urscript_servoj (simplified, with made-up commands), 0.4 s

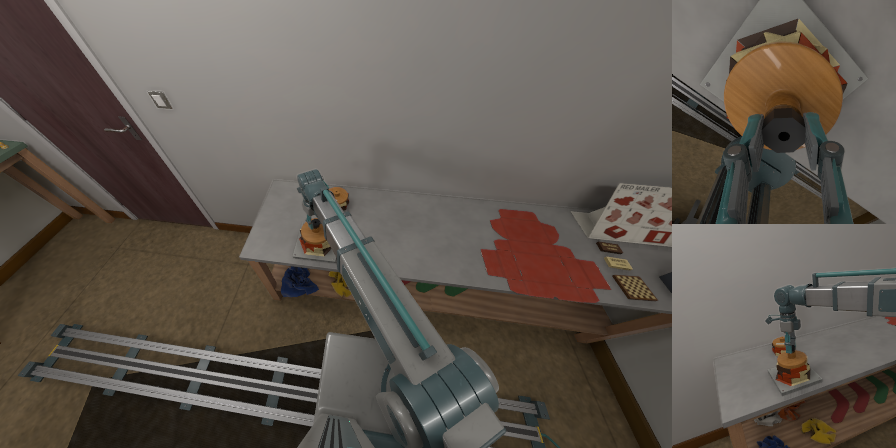R joints -33 88 84 84 0 -88 168, 577 341 156, 0 0 -100, 71 -70 0, 35. Torso joints 552. Base. Camera 28 180 899, 60 8 -80, 14 -99 0
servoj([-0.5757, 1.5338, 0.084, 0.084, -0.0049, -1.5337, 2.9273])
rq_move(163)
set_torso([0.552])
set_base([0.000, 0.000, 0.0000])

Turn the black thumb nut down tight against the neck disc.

servoj([-0.5728, 1.5337, 0.084, 0.084, 0.0032, -1.5303, 2.9238])
rq_move(133)
